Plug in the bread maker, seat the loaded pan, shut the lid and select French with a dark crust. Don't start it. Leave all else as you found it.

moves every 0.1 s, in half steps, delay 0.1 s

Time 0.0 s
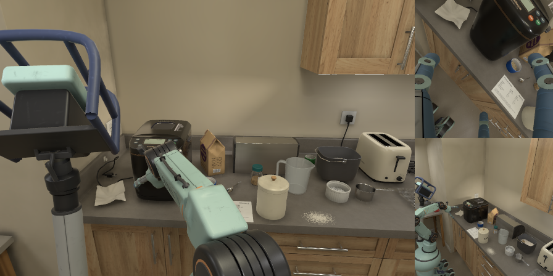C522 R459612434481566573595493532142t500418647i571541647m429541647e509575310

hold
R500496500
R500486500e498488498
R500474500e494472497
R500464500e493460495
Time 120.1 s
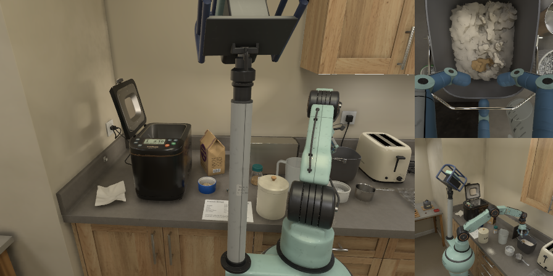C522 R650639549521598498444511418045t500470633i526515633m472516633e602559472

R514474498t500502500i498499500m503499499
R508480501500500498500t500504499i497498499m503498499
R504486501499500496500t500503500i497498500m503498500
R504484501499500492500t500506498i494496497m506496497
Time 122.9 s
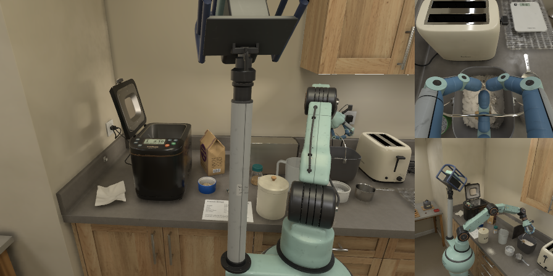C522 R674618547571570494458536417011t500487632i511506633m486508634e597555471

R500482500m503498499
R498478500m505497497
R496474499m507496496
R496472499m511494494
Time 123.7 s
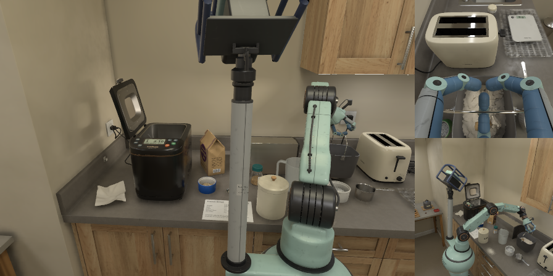C522 R674611547574567494459537417014t500487633i511506633m483510636e597554471

Rm515491490
Rm514492490
Rm513492490
Rm512493491
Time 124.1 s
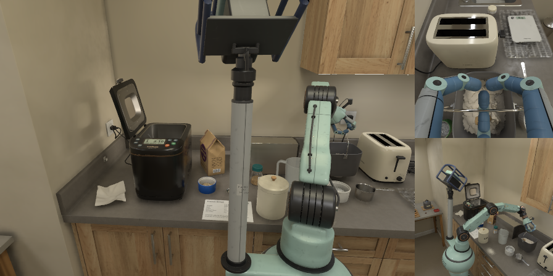C522 R675611547574567494459537417010t500487633i511506633m488507633e597554471

hold
hold
hold
hold
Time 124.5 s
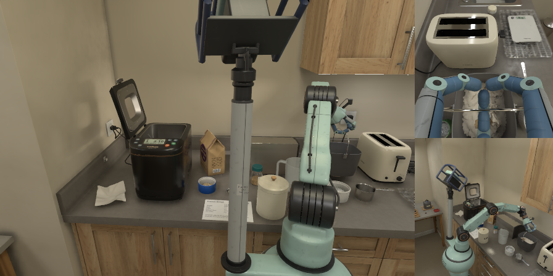C522 R674611547574567494459537417009t500487633i511506633m490506632e597554471

hold
hold
Rm510495493
hold
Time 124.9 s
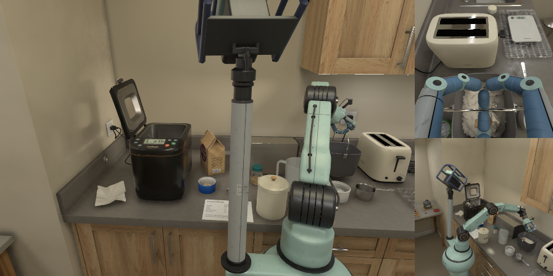C522 R675611547574567494459537417009t500487632i511506633m490506632e597554471

Rm509495493
Rm509495494
hold
Rm508495494
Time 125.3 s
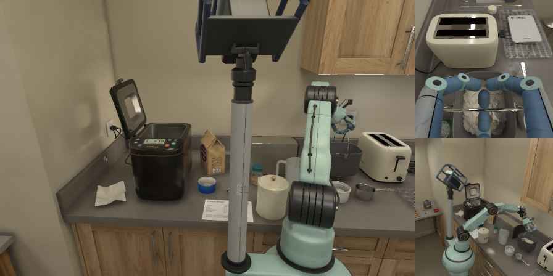C522 R675611547574567494459537417009t500487632i511506633m490506632e597554471

hold
hold
hold
hold
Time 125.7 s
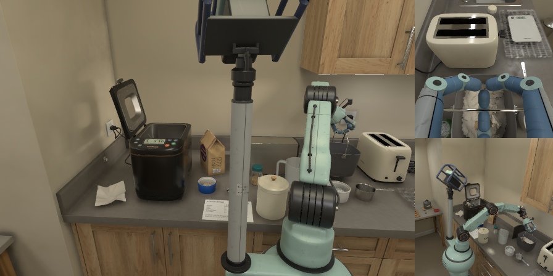C522 R674611547574567494459537417009t500487632i511506633m489506632e597554471

hold
hold
Rm508495494
hold
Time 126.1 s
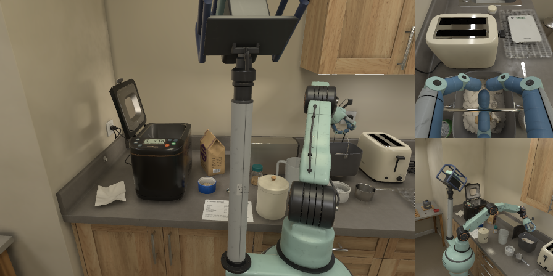C522 R675611547574567494459537417009t500487632i511506633m489506632e597554471

hold
hold
hold
hold
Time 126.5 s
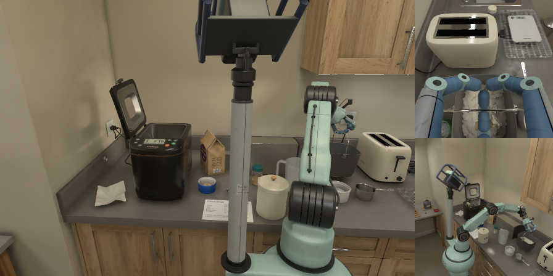C522 R674611547574567494459537416009t500487632i511506633m489507632e597554471

hold
Rm508495494
hold
hold
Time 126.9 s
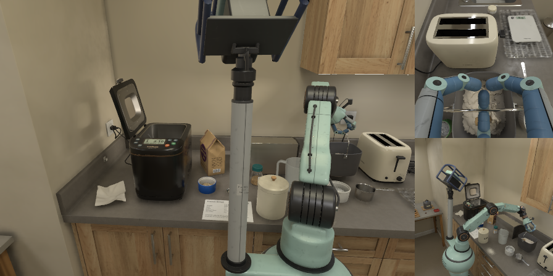C522 R675611547574567494459537417009t500487632i511506633m489506632e597554471

hold
hold
hold
Rm509495494
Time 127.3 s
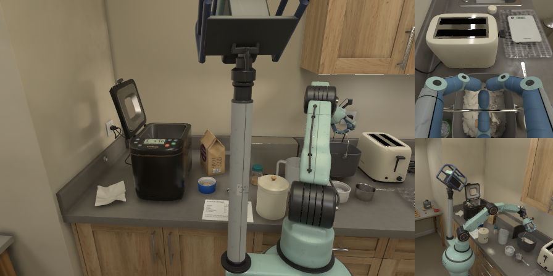C522 R674611547574567494459537416010t500487632i511506633m488507632e597554471

hold
hold
hold
Rm510494494
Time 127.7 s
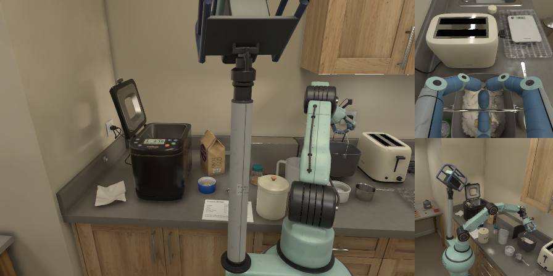C522 R675611547574567494459537417010t500487632i511506633m488507632e597554471

hold
hold
hold
hold
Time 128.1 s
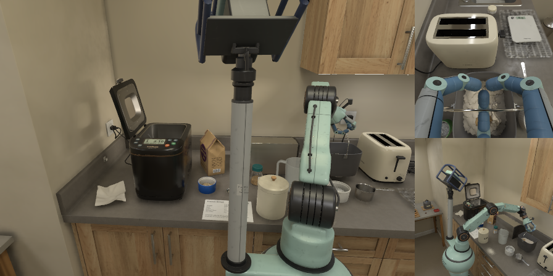C522 R675611547574567494459537416010t500487632i511506633m488506633e597554471

hold
hold
hold
hold
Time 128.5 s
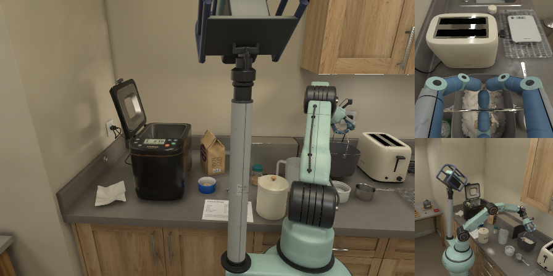C522 R674611547574567494459537416010t500487632i511506633m488506633e597554471

hold
Rm511495493
hold
hold
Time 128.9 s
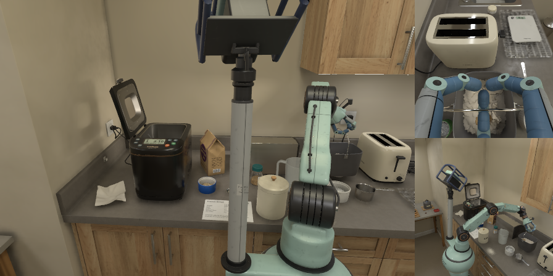C522 R675611547574567494459537417009t500487632i511506633m489507633e597554471

hold
hold
Rm510494492
hold
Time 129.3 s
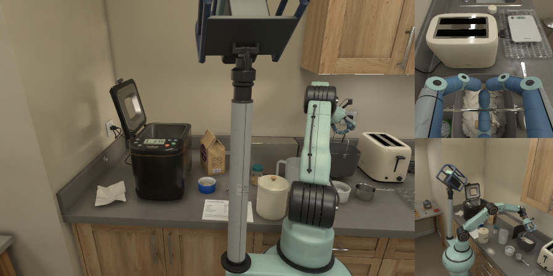C522 R674611547574567494459537417009t500487632i511506633m489507633e597554471

Rm509494492
hold
Rm509494493
hold
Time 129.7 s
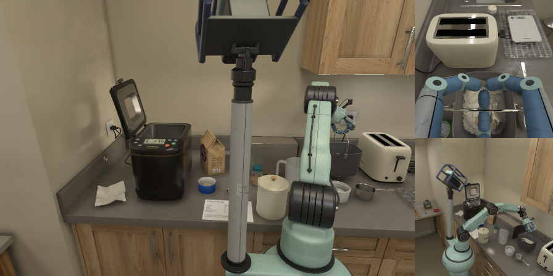C522 R675611547574567494459537417009t500487632i511506633m490506632e597554471

hold
hold
Rm508495494
hold
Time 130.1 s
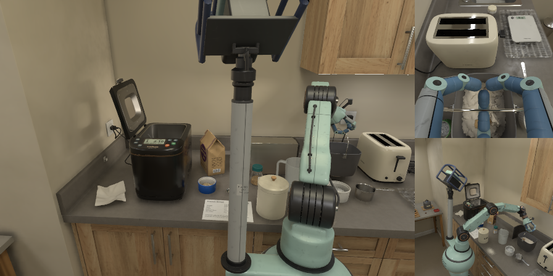C522 R674611547574567494459537417009t500487632i511506633m489506632e597554471

hold
hold
Rm509495495
hold
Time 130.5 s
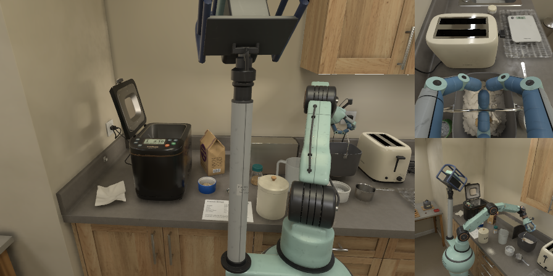C522 R675611547574567494459537417009t500487632i511506633m489506632e597554471

hold
Rm509495494
hold
hold
